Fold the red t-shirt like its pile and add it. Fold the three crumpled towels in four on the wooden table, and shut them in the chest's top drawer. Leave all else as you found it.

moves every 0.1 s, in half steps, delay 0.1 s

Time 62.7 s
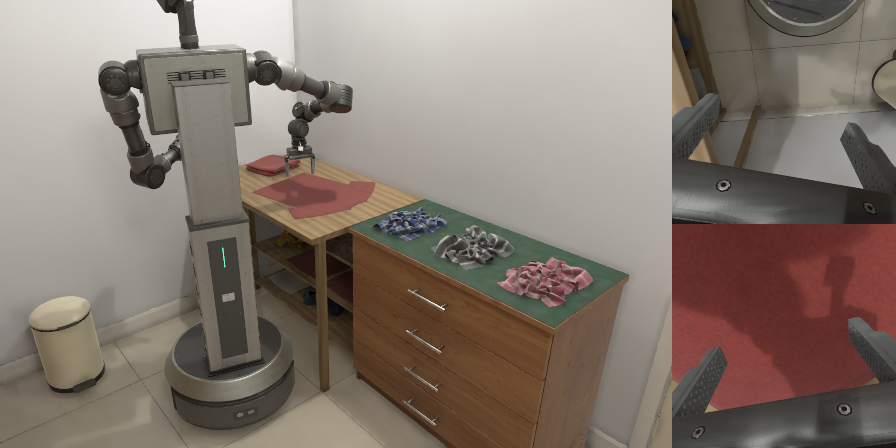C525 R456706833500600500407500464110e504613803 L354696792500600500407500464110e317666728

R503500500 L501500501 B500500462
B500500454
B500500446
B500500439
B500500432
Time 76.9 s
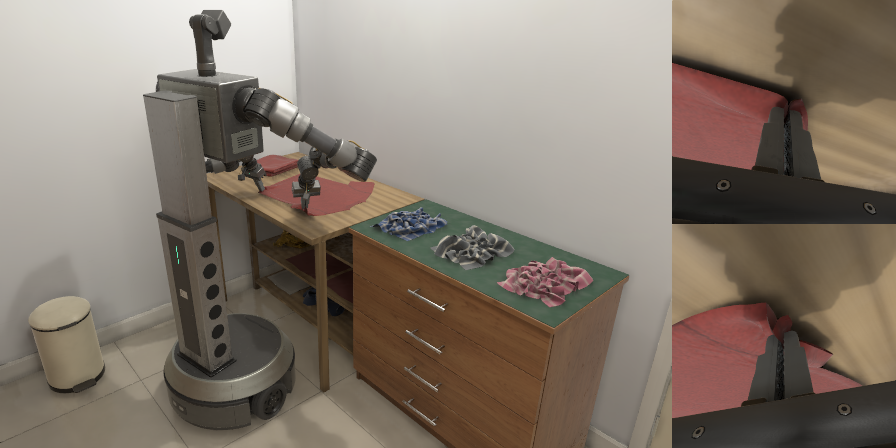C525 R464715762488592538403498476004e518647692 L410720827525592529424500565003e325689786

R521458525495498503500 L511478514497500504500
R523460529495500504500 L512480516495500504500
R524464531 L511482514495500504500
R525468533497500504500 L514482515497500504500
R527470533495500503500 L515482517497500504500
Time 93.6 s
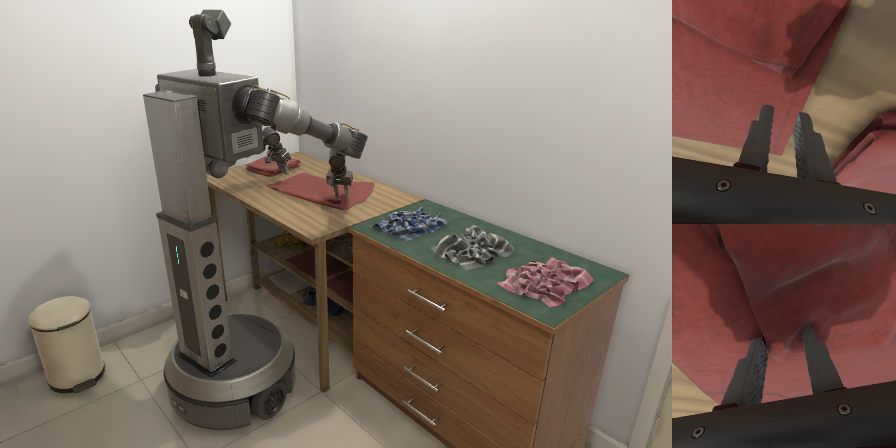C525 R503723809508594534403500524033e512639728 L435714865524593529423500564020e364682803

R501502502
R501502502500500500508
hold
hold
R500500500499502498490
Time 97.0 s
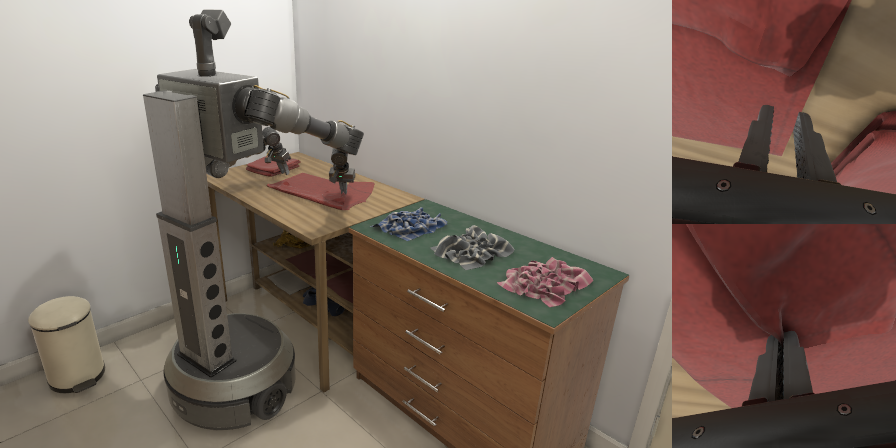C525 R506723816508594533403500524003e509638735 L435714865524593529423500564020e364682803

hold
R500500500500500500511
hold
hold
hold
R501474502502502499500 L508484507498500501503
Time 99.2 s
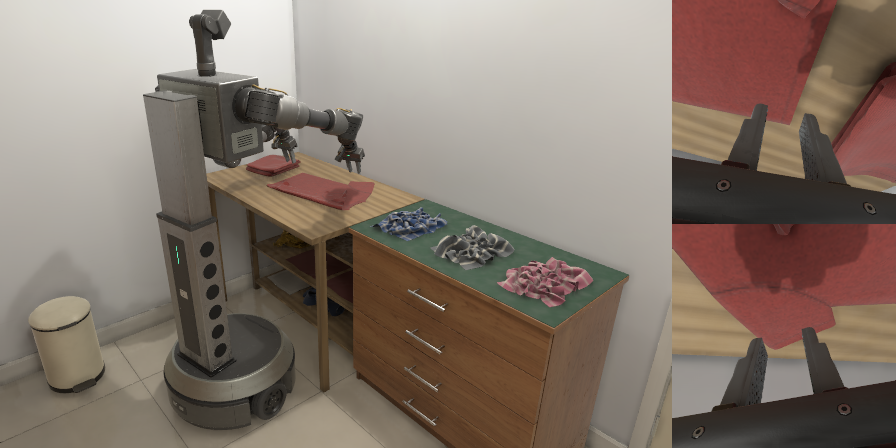C525 R519702831518591536411500545033e508626745 L442702872520595524423500564030e377674810

B545500500
B547500500
B541500501
B527500501
hold
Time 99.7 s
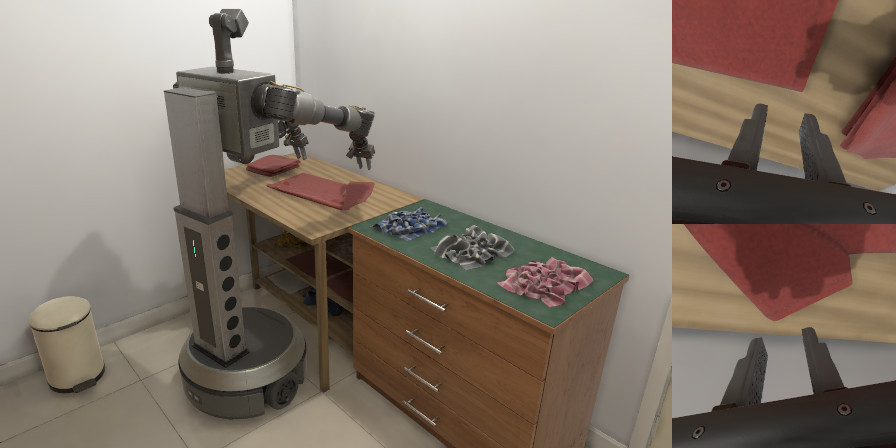C525 R533703847518592536411500545033e521626761 L456703889520595524423500564030e390674826

hold
L489490486502500499500
L493494490
hold
hold
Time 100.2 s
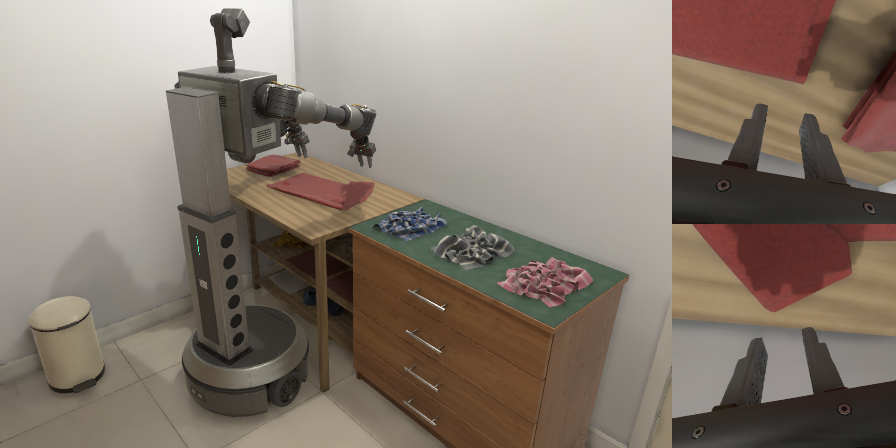C525 R533700847518591537411500545033e523626762 L455700889521595525423500564030e391674827

hold
hold
hold
hold
R501502502
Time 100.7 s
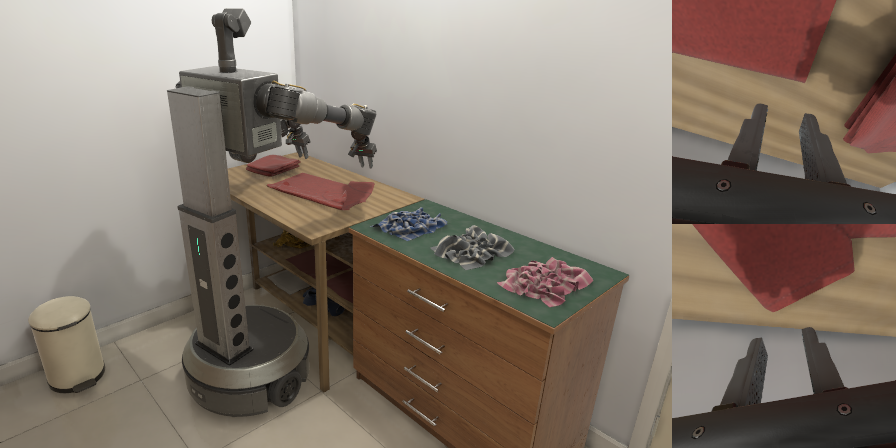C525 R534702848518591537411500545033e523626763 L456702890520595524423500564030e392674828

R502512504e500508500 L502512504e500508500
R500526500e500524500 L501524502e500524500
R499538498e500540500 L499538498e500538500
R499542498e500544500 L499542498e500544500
R500538500e500540500 L500538500e502542499
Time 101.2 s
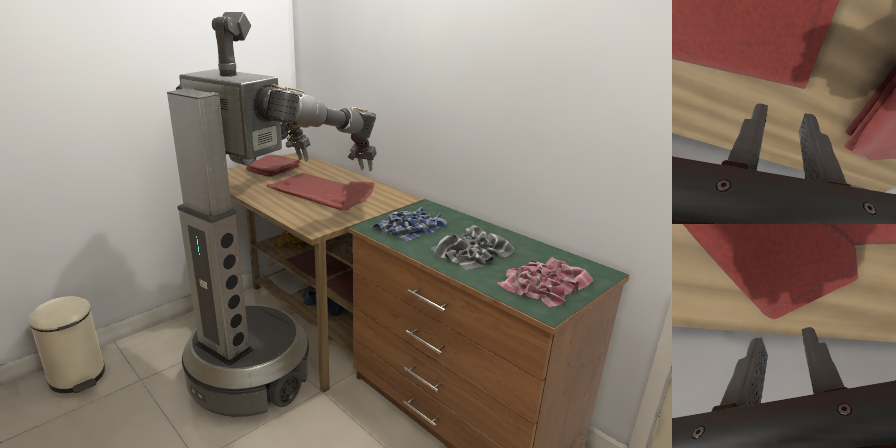C525 R534707848518591536411500545033e523630763 L456707890520595524423500564030e391678828

R501524502e502526499 L501524502e502528499
hold
hold
hold
R499502498
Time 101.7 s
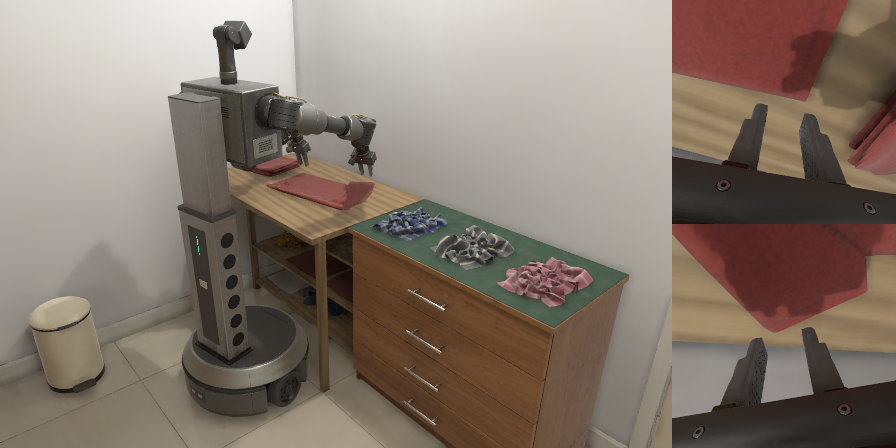C525 R534712849518591537411500545033e523636763 L457712890520595524423500564030e392684828

L500502500
R501506502 L501506502
R505512506498500501500 L502514504
R508522512496500502497 L503522507502500499500
R510530517495500503500 L507530510
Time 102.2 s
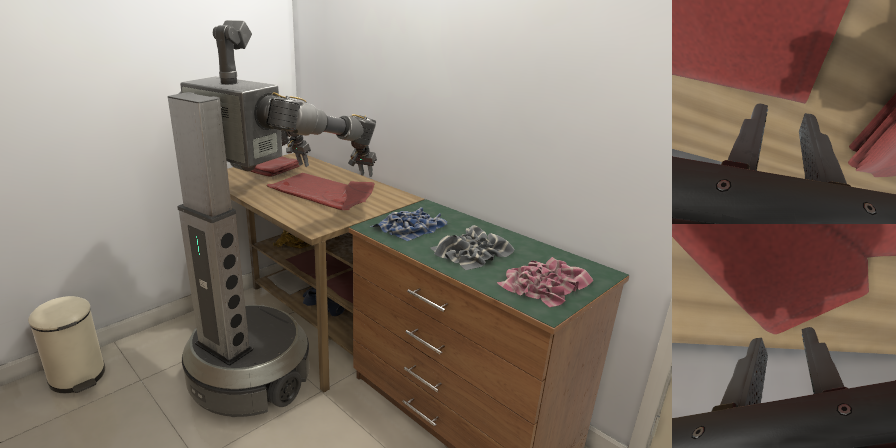C525 R534713849518592536411500545033e522636764 L457713890520595524423500564030e391684828

R511536519495500503500 L508536512501500497500
R512538521495502503500 L508536512503500496500
R506542513493502503500 L505532511
R503534507 L503524507
R508510507497500499500e417488558 L503514505
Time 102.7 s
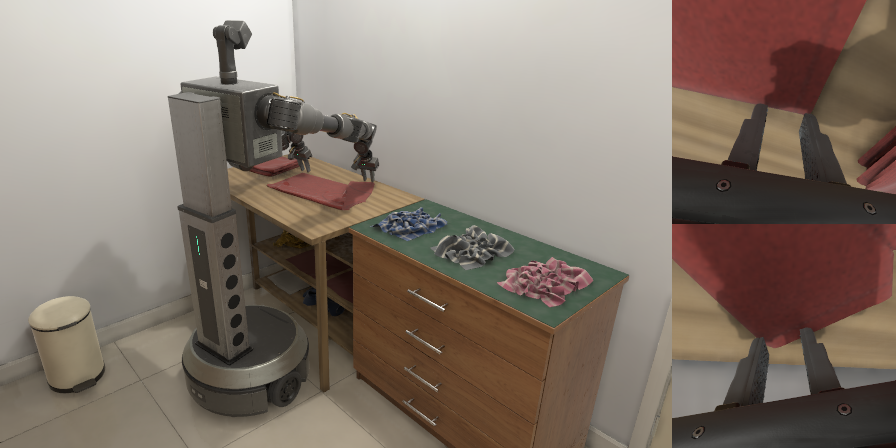C525 R537722853515594531411499545030e508637777 L459722893521594526423500564030e389684831

R510494506e444490536
Re477494516
hold
hold
hold
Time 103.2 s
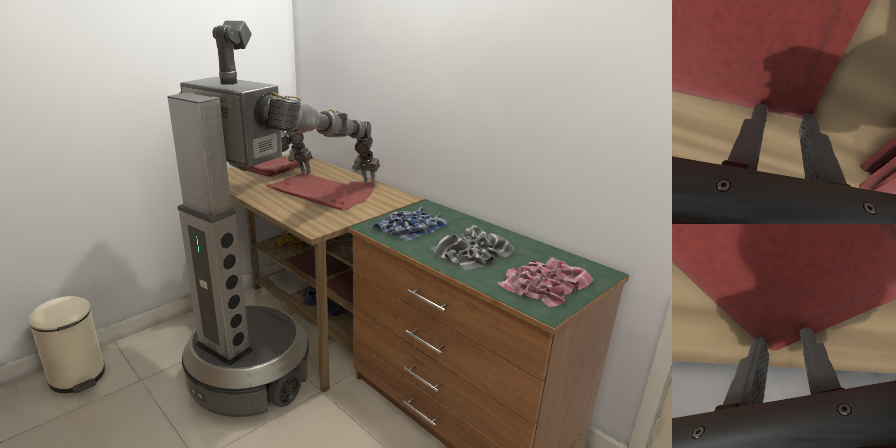C525 R538723855515594530411500545030e497635784 L459723894522594526423500564030e389683831

hold
R502502499 L500502500
R502504499 L500504500
R500506500 L500506500
R498508501 L500506500
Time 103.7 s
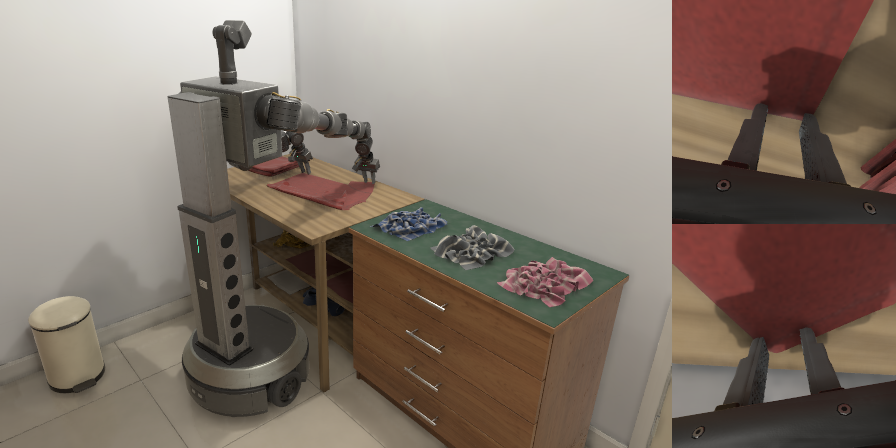C525 R538724854515594530411500545030e497636784 L459724894522594526423500564030e388684831

R500508500 L500506500
R500506500 L499506498
R500508500 L500508500
L500508500
hold
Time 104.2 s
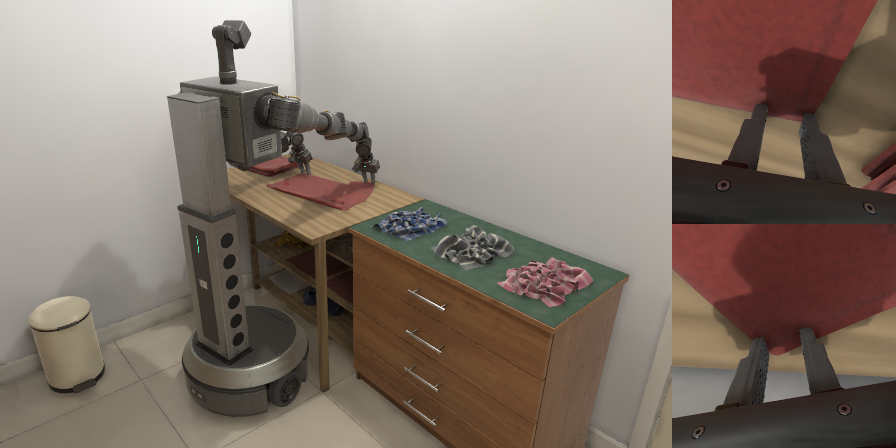C525 R538725854516594530411500545030e496637784 L459725894522594526423500564030e388684831

hold
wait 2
R500506500500500500495 L502508499500500500494
hold
R499508498500500500492 L503508496498500501490
L505508496
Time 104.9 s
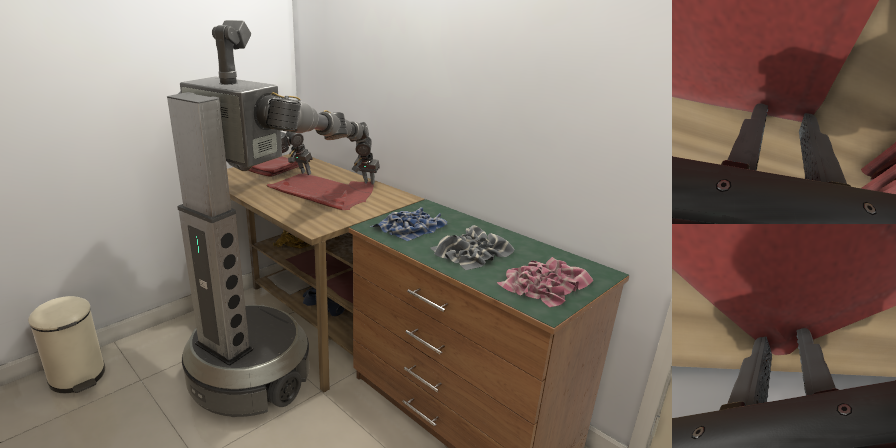C525 R538725855516594530411500545025e496637784 L459725894522594527423500564030e388684831

R499508498500500500495 L505508496498500501494
L506508495
R499508498498500501495 L505508496500502500495
L507508497
R500508500498500501496 L505508497498500501497
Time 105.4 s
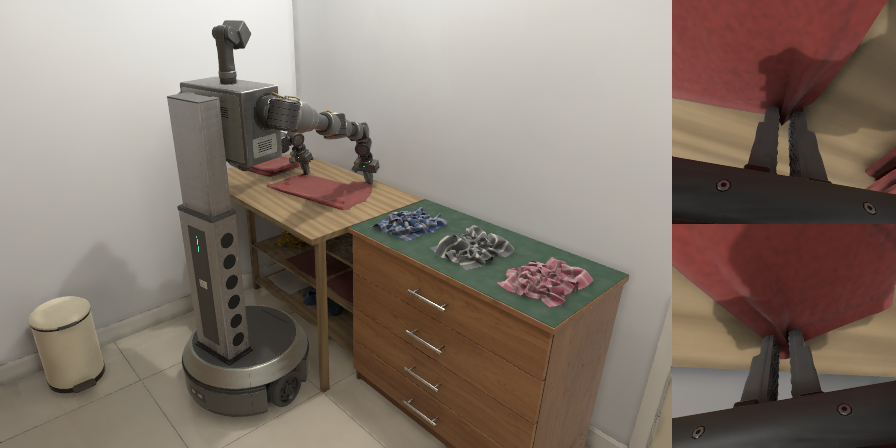C525 R538725855516594531411500545011e496637784 L460725893522594527423500564010e388684831

L505508496
L505508496498500501495
R499506498 L506508495
hold
R500508500500500500495
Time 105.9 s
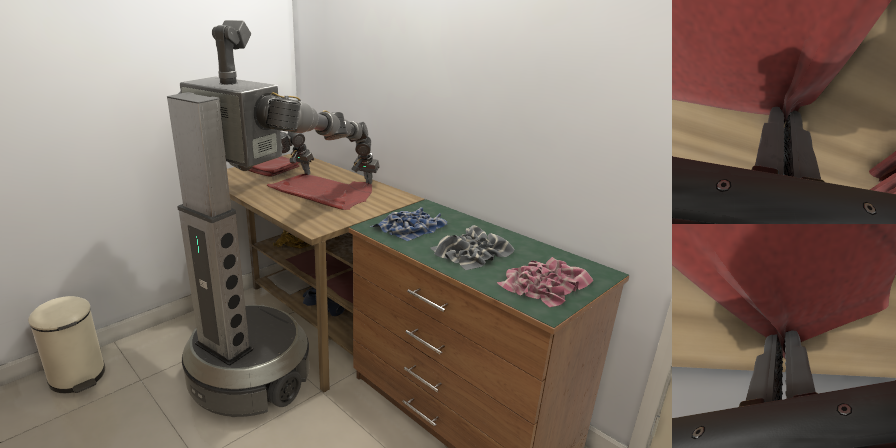C525 R537725855515594530411500545005e496637785 L461725892522594526423500564003e389684831

hold
hold
hold
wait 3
R497504493500502500500e543494479 L502504499500500500500
R497492493502502499500 L501500497502500499500
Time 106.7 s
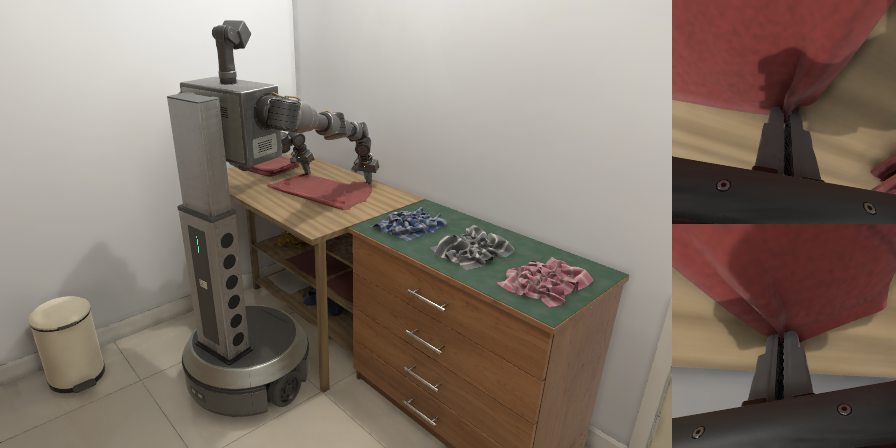C525 R537725855516594530411500545003e496637785 L461725892522594526423500564003e389683831

R497478493502500499500 L501496497
R496460491504498498500 L497490495503500496500
R487450486505500497500 L495482494505500496500
R482448482506500495500 L489480492506500495500
R480452476505500496500 L491482491505500496500
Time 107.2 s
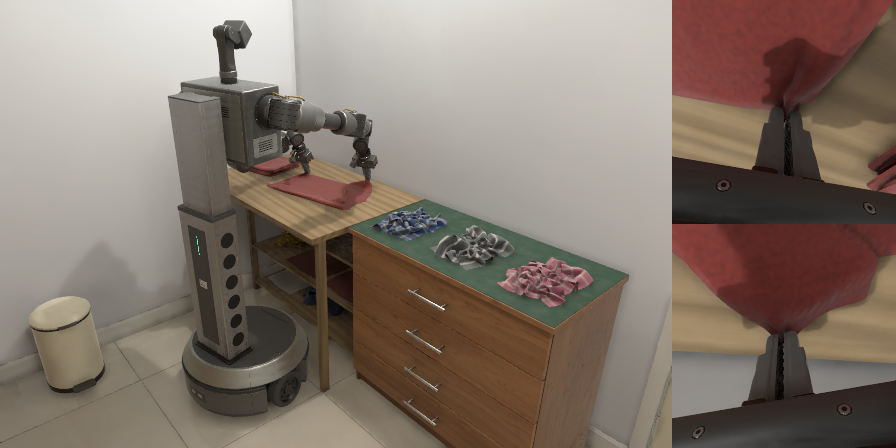C525 R535717852518593533411501546003e515632773 L461722891524593529423500564003e387685829

R479456475505500497500 L493484490505500496500
R478458473505500497500 L493484490505500496500
R475462470505500496500 L490486489505500496500
R474464468505500496500 L489484490505500496500
R471468467505500496500e526486470 L488486488505500497500
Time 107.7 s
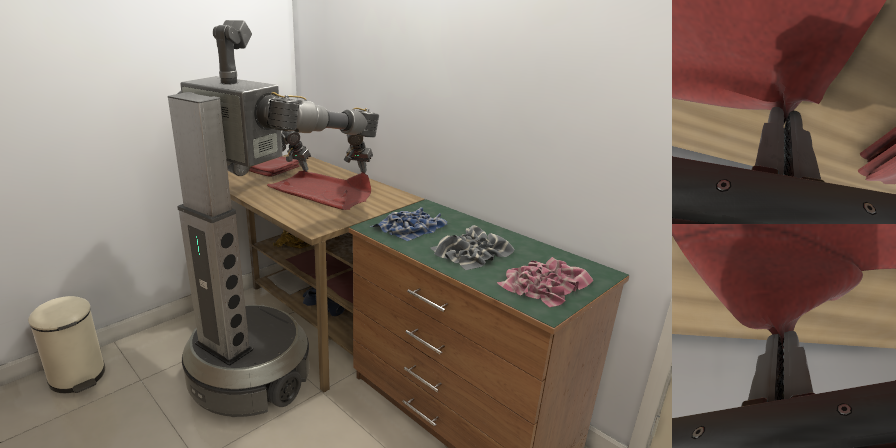C525 R529706845522590538411502546003e526629761 L459718888528590533423500564003e383688826

R470472466505500496500 L489488487505500497500
R469478464503500496500 L489490486505500496500
R469480464504500498500 L489490486505500496500
R468482462505500497500e514486482 L489490486505500496500
R468486460505500496500 L487492486505500496500
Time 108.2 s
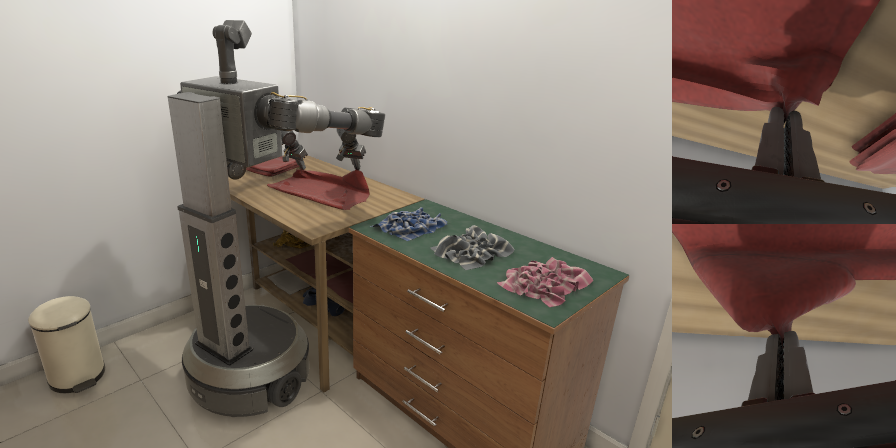C525 R522699836525588542411503546003e532627754 L456715885531588537423500564003e379691823

R467490458505500496500 L486494485505500496500
R465496459503500496500 L486496485505500496500
R465500459503500496500 L489500486505500496500
R465504459505500496500 L489500486505500497500
R466506461505500496500e501504497 L487500486505500497500
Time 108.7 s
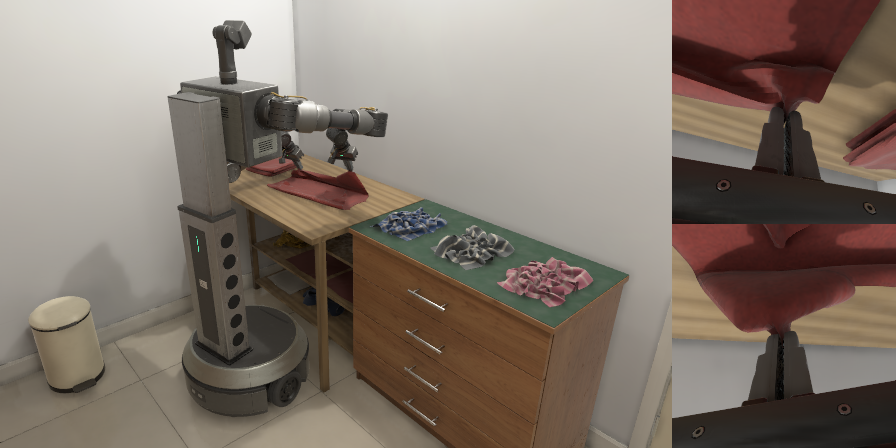C525 R513697825528585545411505546003e534626750 L452714881534585541423500564003e373693821

R467508463505500496500e500494504 L487500486505500496500
R468512460505500496500e498486510 L487502486505500496500
R468518460505500496500e496486515 L487504486506500495500
R469524464505500496500e492492520 L489506486506500495500
R471530467505500496500e488510517 L489508486505500496500
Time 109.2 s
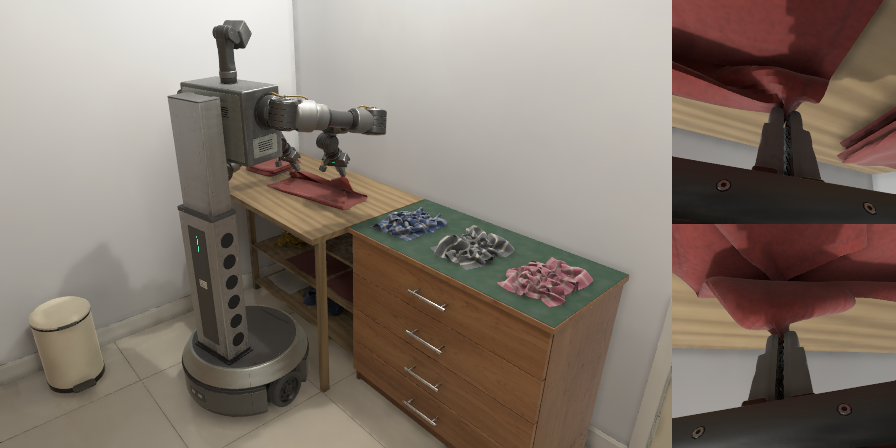C525 R504701815531581549412506546003e534625751 L449714877537581545423500564003e364695821

R474532468505500496500 L490510489505502496500
R474536468505500496500 L491510491505502496500
R478540473505500496500e483564493 L492512488505500496500
R482544476505500496500e483574479 L493514490505500496500
R485546478505500496500e487568473 L494516492506500495500
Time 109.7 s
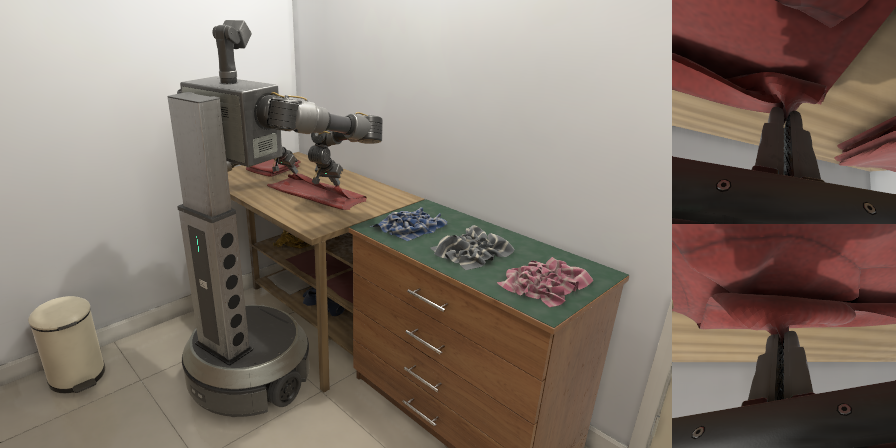C525 R498710808534578552412507546003e531633753 L447717874540578548423500564003e354694825

R486544485506500495500e492556469 L495514494506500495500
R489538487e500542467 L494512496
R494526492503500496500e505526473 L496508497501500497500
Re505510487 L499506498
L500502500502500499500
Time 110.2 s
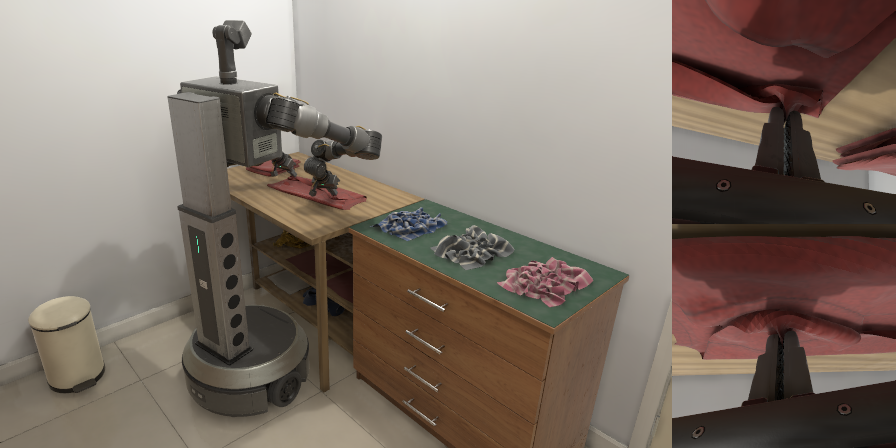C525 R495719804537575555412509547003e529646746 L445720873543575551423501564003e346691831

hold
hold
hold
hold
R500500500500500500510e504504494 L498498501500500500510
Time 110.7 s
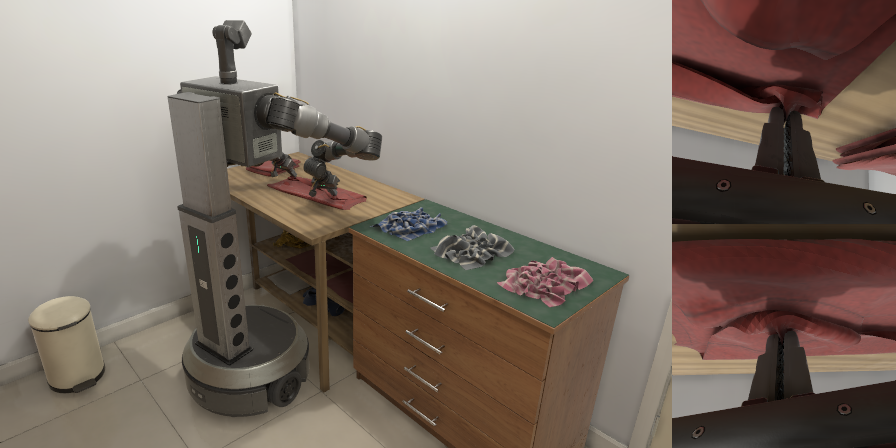C525 R495719804537575555412509547003e529647745 L445720873543574551423500564003e346690832

R500500500500500500512e506508488 L496498502500500500511
Re504510485 L496498502
R500498500500500500507e503512488 L498498501500500500514
Re503510488 L496496502
R502498499e503510488
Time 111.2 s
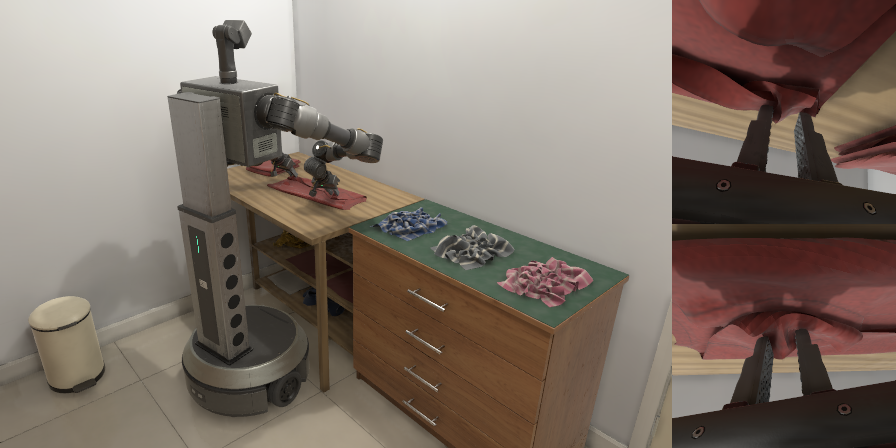C525 R495719804536575555412509547022e529648743 L445720874543574551423500564022e345690832

Re503506492 L498498501
hold
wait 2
R496502495502500499500e501508493 L495502498
R489504492e498520486 L490506494501500502500
R484506485501500502500e490536474 L484508490
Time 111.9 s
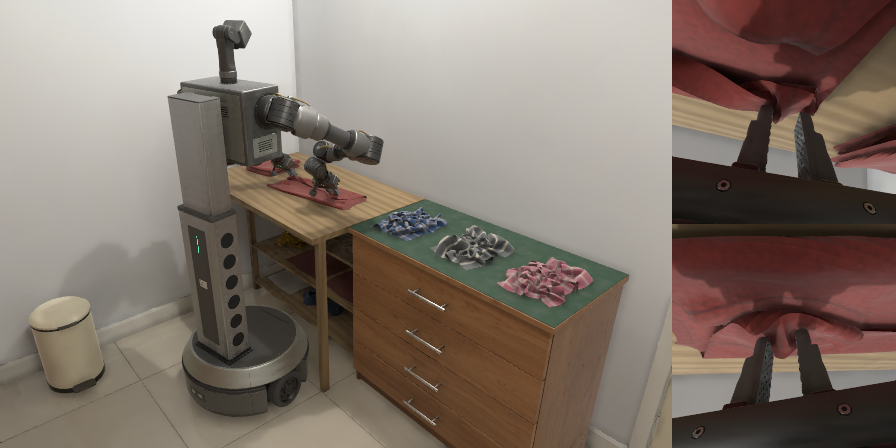C525 R495719804537575556412508547022e530650741 L444720874543574551423500564022e345690832

R482504482499500503500e481554465 L482506486499500503500
R483504479497500504500e464580448 L481506483
R481500483e439606429 L482504482496500502500
R481500483496500502500e409628408 L482502482495500504500
R482502477496500502500e390624400 L482502480495500504500
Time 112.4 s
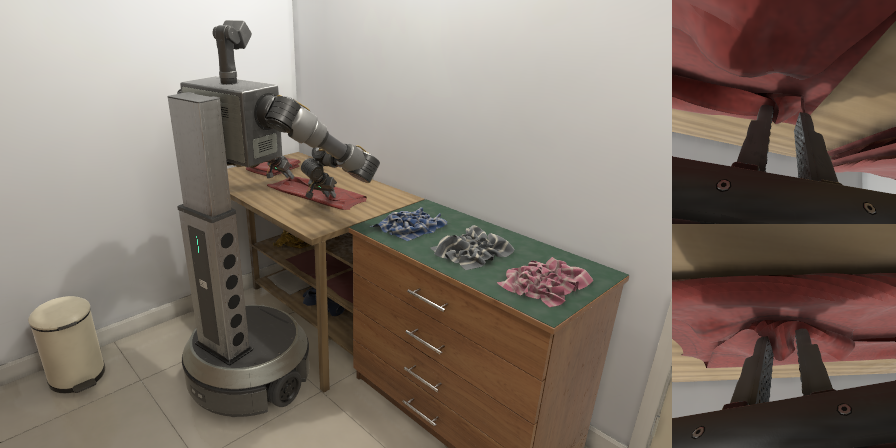C525 R491720800535576555412507546022e522667729 L440721870542576550423500564022e340690831

R485502474495500503500e386606406 L482502477495500504500
R484500477497500504500e392580423 L481502478495500504500
R482498477497500504500e397560438 L482500480495500504500
R486498480496500502500e407546449 L484502481495500504500
R490496483496502502500e421530460 L487500482495500504500
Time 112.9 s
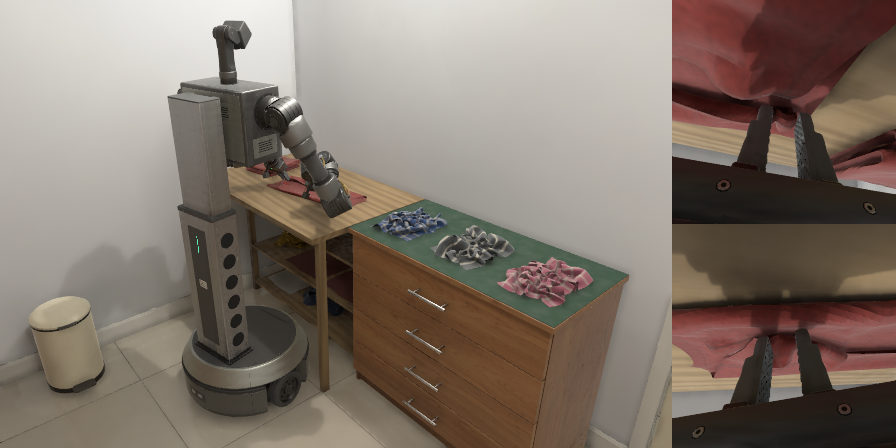C525 R487720794532579552411506546022e494692708 L435722865539579547423499564022e339693825

R493494486e444516471 L489496486
R492488488500500500500e457512476 L490490489
R494480492e448512479 L489484492
R494474492e429516481 L491478491
R497470493e415516490 L492470493
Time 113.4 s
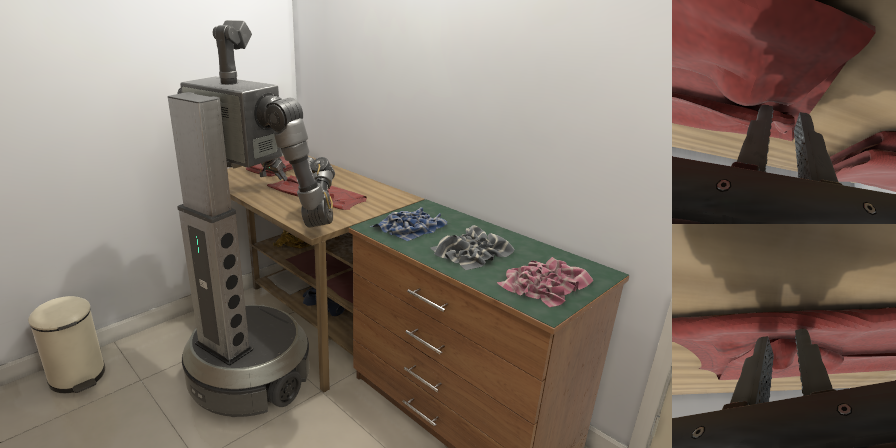C525 R485719791531581550411505546022e477698699 L432720861537581545424499564022e338694821

R499470494e419514497 L495470494
R500474496e439508503 L498476496
R501482497e464504504 L499484498
R502490499e486500502 L500490500
Re498500501
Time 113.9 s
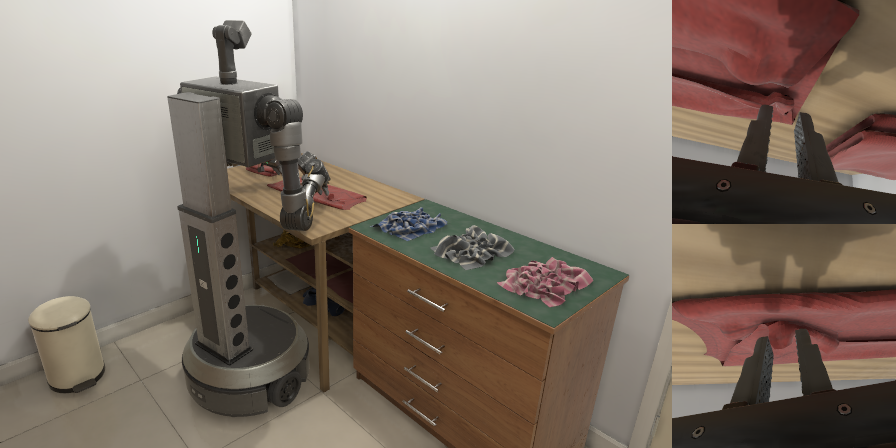C525 R484712789531581550411505546022e459700698 L431713860537581545424499564022e339696817

hold
hold
R505496506498508501500
R511492513497518504500
R513488518498526505500
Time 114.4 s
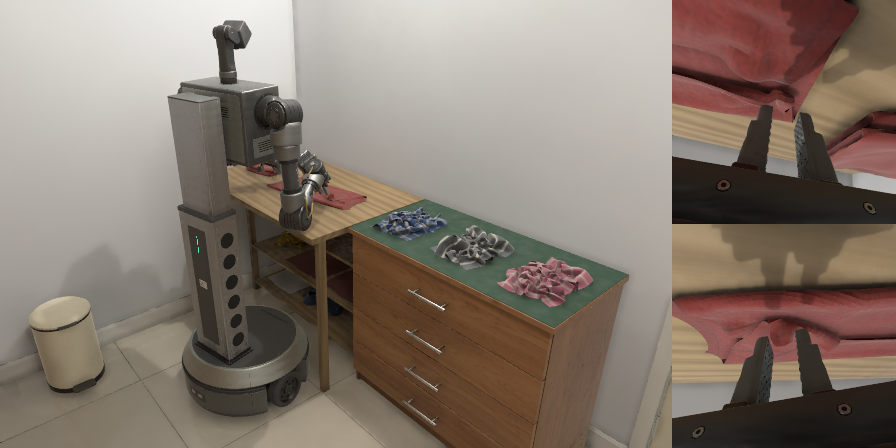C525 R485712789532581549412506548022e459701700 L431713860537581545423499564022e340696817

R518488523499532507500
R520490524497534508500
R521494525497536508500
R521496525496536506500
R521498525496534506500
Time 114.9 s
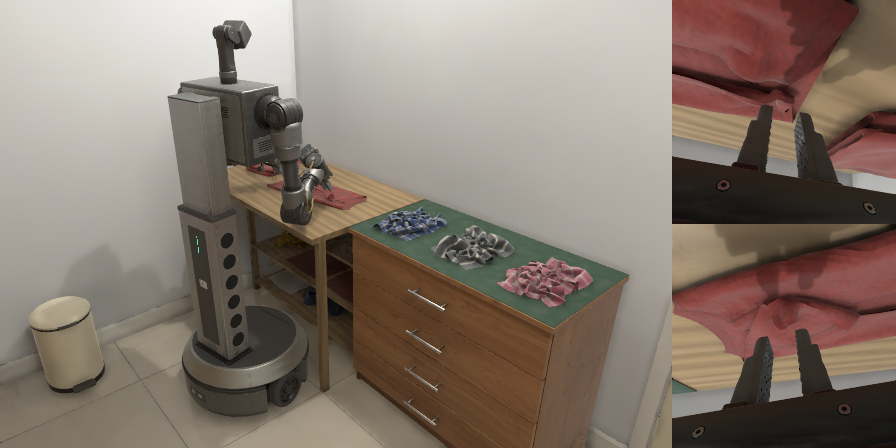C525 R489709795539584538428502570022e459700713 L431713860537581545423499564022e340696817

R524500526498528505500
R525502528498522505500
R528504531499512503500
R533508533
R535514532
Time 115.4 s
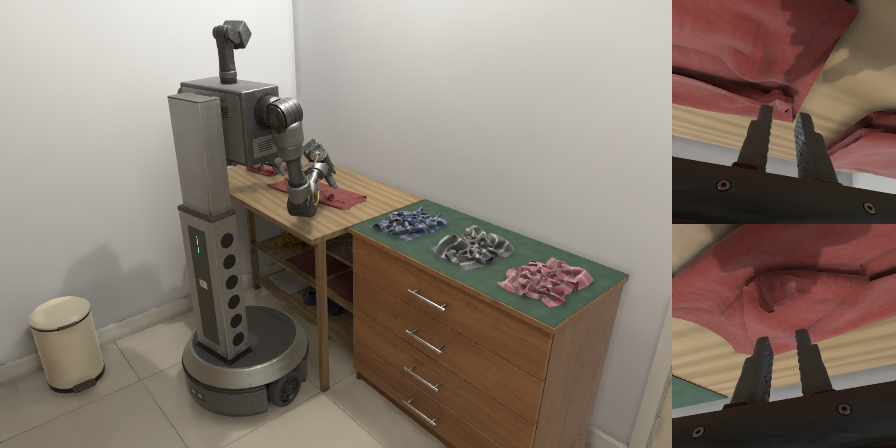C525 R495709802542587527446500584022e465698725 L431713860537581545423499564022e340696817

R531518527
R517524516
R506530508
R495532503
R488532499
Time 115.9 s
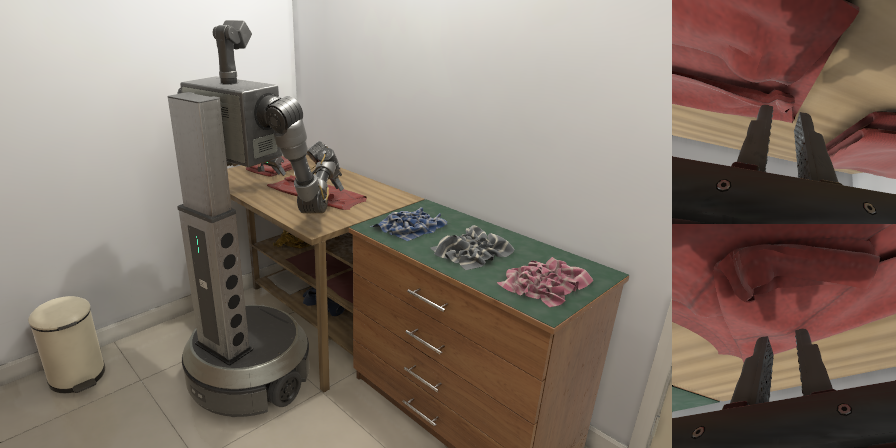C525 R501715808542587527446501584022e475696727 L431713860537581545424499564022e340696817

R478522495
R472510492
R462504485e477508489
R455502480
R452502479
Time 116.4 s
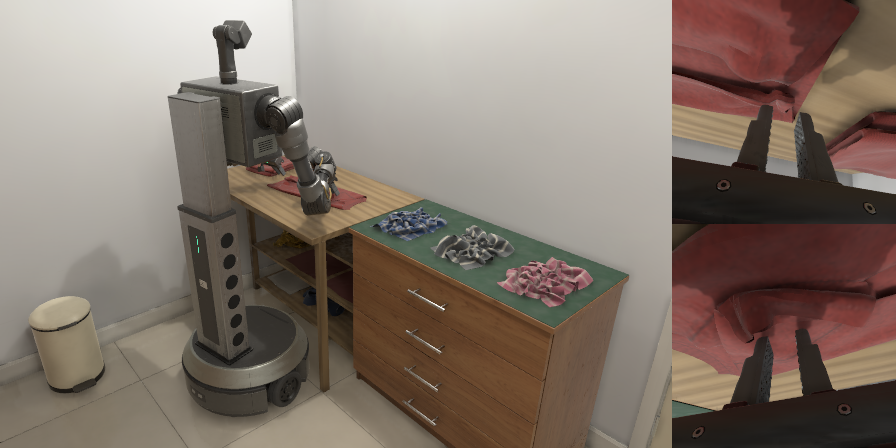C525 R496720806542587527446500584022e476696724 L431713860537581545424499564022e340696817

R455502480
R458500482
R456500483
R460500482
R466498481
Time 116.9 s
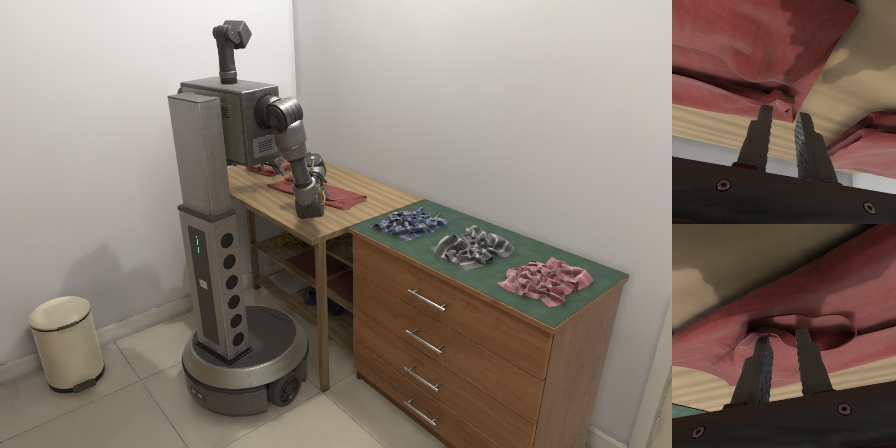C525 R484720801542586527446500584022e471698720 L431713860537581545424499564022e340696817

R476492478
R482484477
R488472479
R490462480
R495462485e488502497
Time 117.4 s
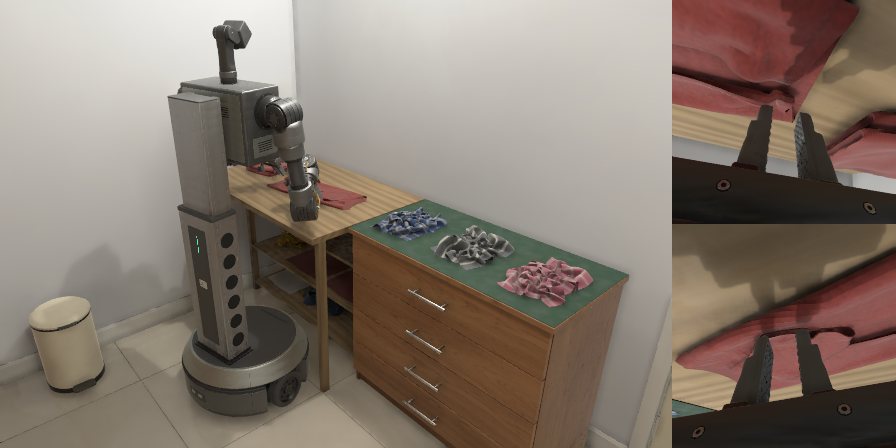C525 R478717796542587527446500584022e465699716 L431713860537581545424499564022e340696817

R496472491e518498496
R500486496e525496497
Re513498498
hold
hold
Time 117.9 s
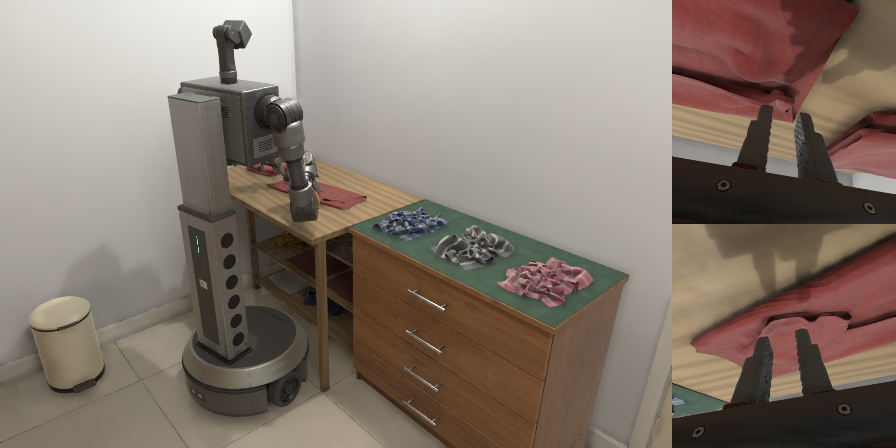C525 R477711794542587527446500584022e466699716 L431713860537581545424499564022e340695817

R500498500
R500490500e500490500 L502490499e504492494
R500474500e500474500 L502474499e504476494
R500458500e500460500 L500456500e504462494
R500448500e499456503 L498448501e504458494
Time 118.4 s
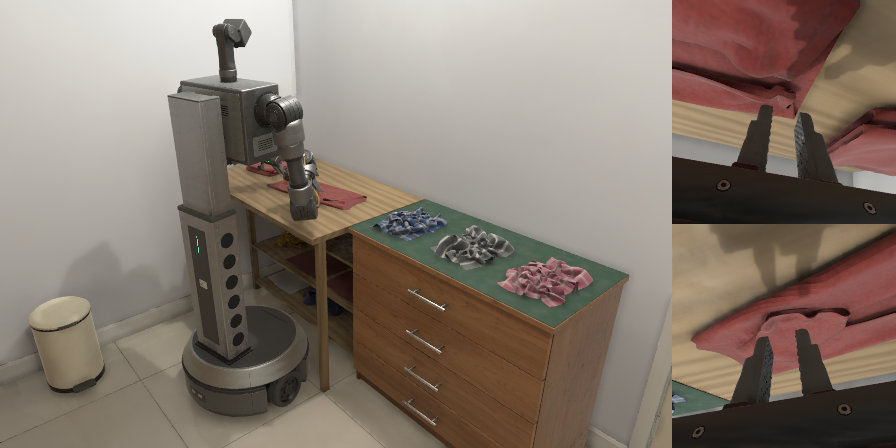C525 R477708794542587527446500584022e466697716 L431711860537581545424499564022e340694816

R500448500e497456504 L497450499e505458496
R500458500e500456500 L500458500e498456501
R500476500e506462495 L500474500e493460508
Le495478507
L500500500
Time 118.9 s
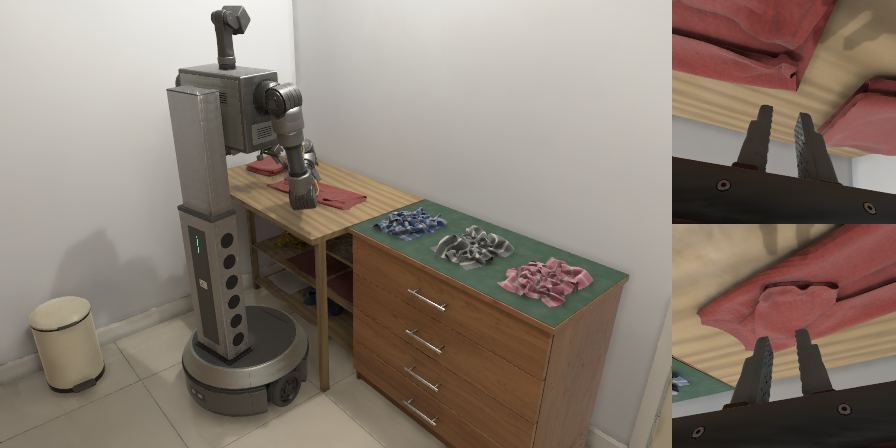C525 R477697794542587527446500584022e466686716 L431699860537581545423499564022e340683816

R500500500
hold
hold
B500500503
B500500513
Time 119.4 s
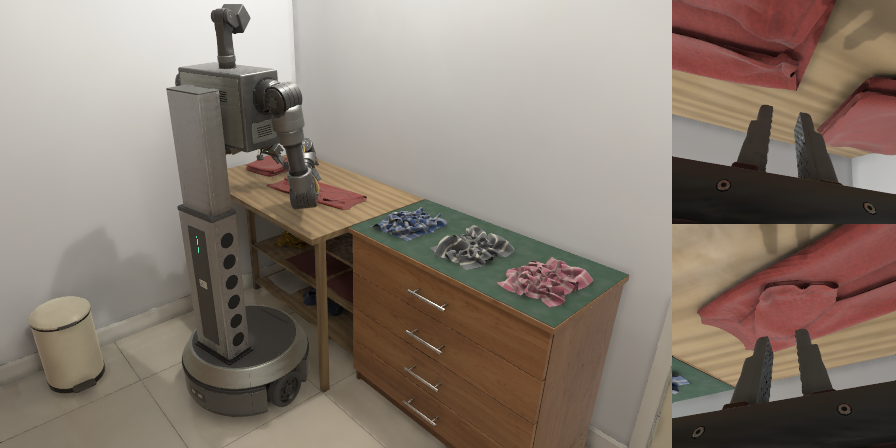C525 R477697794542587527446500584022e466686716 L431699860537581545423499564022e340682816

B500500528
L498500501 B500500544
L496500502499498498500 B500500557
R496498501 B500500567
B500500573
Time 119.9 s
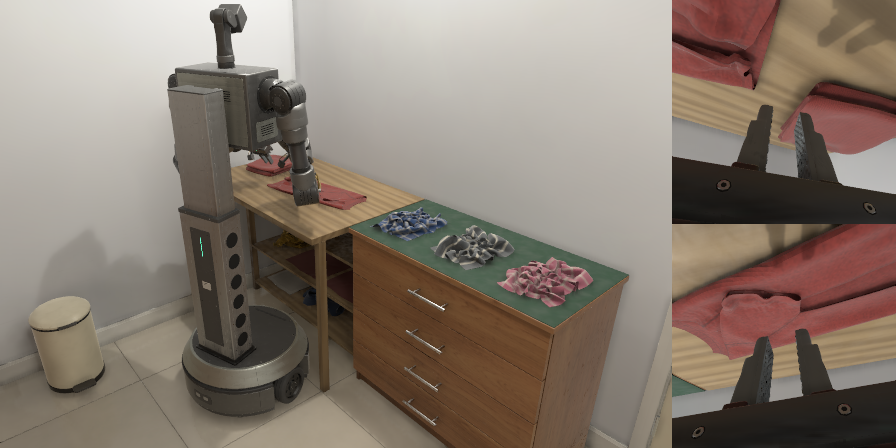C525 R468697805538587533434500576022e468686724 L413699864531581550415500552022e331682810

L498498499 B500500574
B500500572
R500500500 B500500567
B500500559
R502500500 L502500500 B500500549
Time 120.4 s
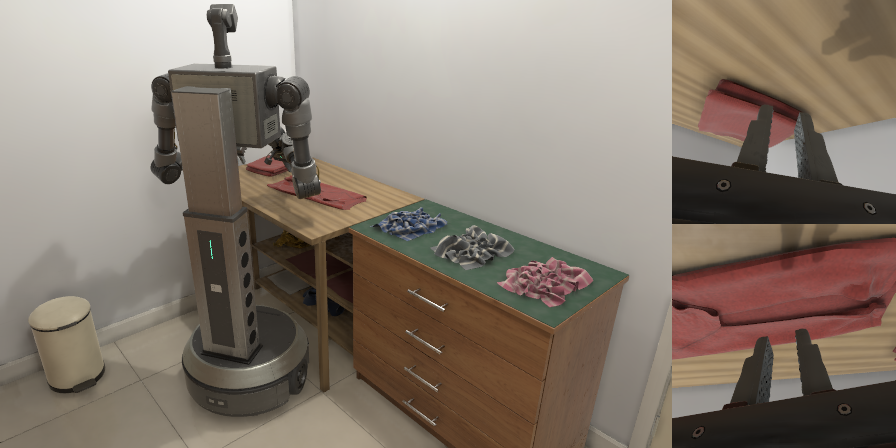C525 R447697822529587541417501556022e468686744 L379699865517581556404500529022e314682791

B500500534
B500500518
L504500502
R504500498
hold
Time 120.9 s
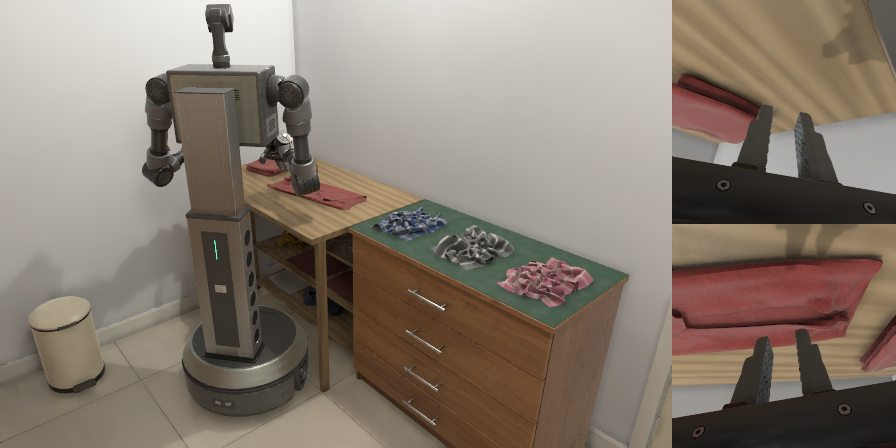C525 R439697826525587544413501549022e466686752 L368699863512581558402500521022e308682782

R500500500
hold
hold
hold
E497501
E479502
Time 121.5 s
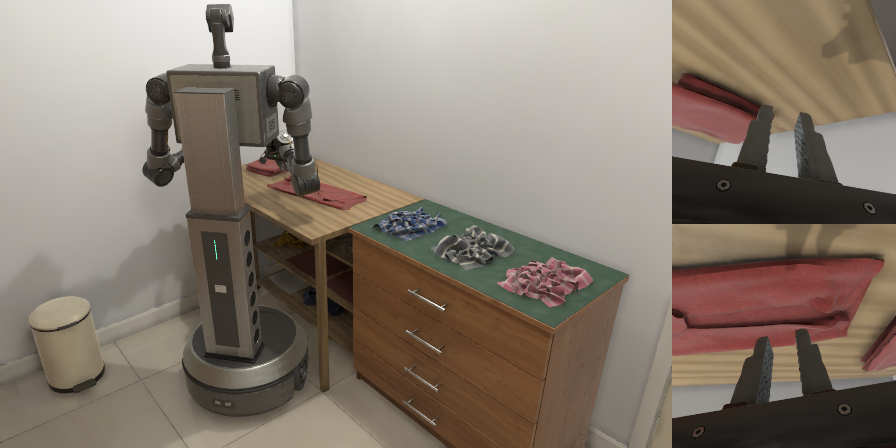C525 R439697826525587543413500549022e466686752 L368699864512581558402500521022e308682783

E449505
E418508
E402510
E407510
E434507
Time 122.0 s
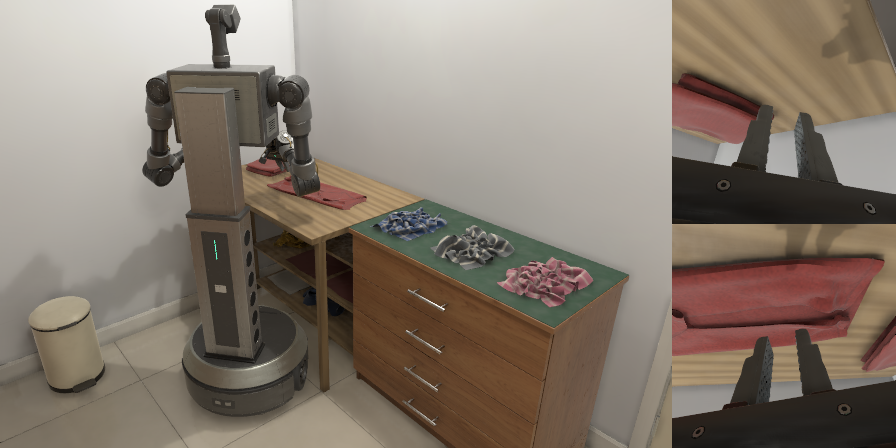C525 R439697826525587543413500549022e466686752 L368699864512581558402500521022e308682783

hold
hold
hold
hold
hold
hold
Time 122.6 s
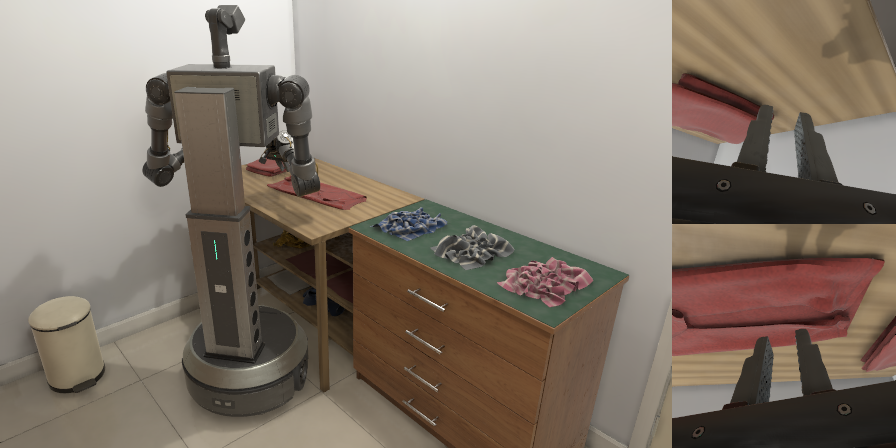C525 R439697826525587543413500549022e466686752 L368699864512581558402500521022e308682783

hold
R497498504502496499500
R491494513503486496500
R479488530505472493500e516494528
R466482548509454487500e527488545
R453478562514438479500e537482560
R442474567516424474500e542476571
